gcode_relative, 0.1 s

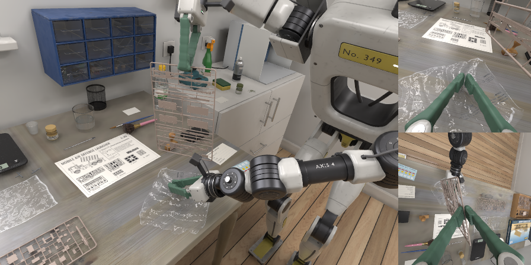R 584 -343 399, 37 28 -89, 84 31 44, 0. L 632 -295 31, 9 -80 -59, -99 -12 1, 1. Camera 1053 112 630, -65 -52 -55, -68 72 12

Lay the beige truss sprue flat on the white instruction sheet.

T1 G91 G1 X3.2 Y-15.8 Z-1.0 A-0.2 B0.0 C-1.3 S0.0
T2 G91 G1 X0.0 Y0.0 Z0.0 A0.0 B0.0 C0.0 S0.0
